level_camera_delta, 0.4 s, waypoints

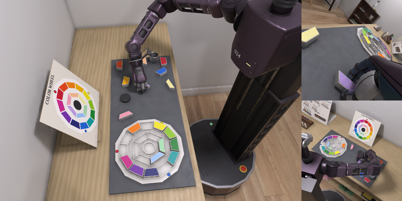R -53 867 720, 0 100 0, 30 0 -96, 17, tips 13 24 104, 20 53 105, 5 53 105, -8 34 53, -18 33 48. Base. Camera 893, -1 81 59, 100 2 0

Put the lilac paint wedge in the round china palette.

R500477500500500500485t501513496i499494498m500494498r500500497l501500498 B500500500
